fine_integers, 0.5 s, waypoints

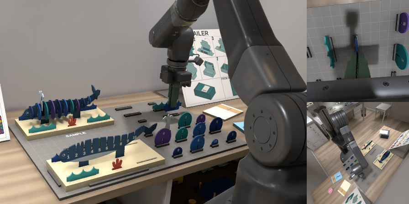R 599 -311 59, 0 0 -100, -99 16 0, 2. Base. Camera -161 562 487, 65 -67 -35, -69 -72 9
59889,-31127,5925,-20337,23910,67,217,0,0,0

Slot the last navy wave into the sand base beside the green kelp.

56636,-21786,9665,-20450,23877,42,0,-23,48,1
